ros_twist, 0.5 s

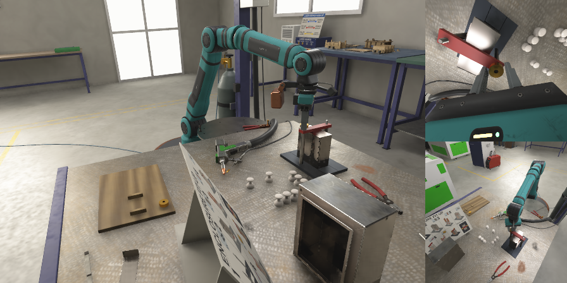R 854 261 177, 0 0 -100, 78 -62 0, 37. Camera 1716 -324 562, -88 24 -40, 28 96 -5

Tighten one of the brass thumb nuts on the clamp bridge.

twist: {linear: {x: 0.000, y: 0.000, z: 0.001}, angular: {x: -0.01, y: -0.01, z: 2.07}}
gripper: {position: 0.037}
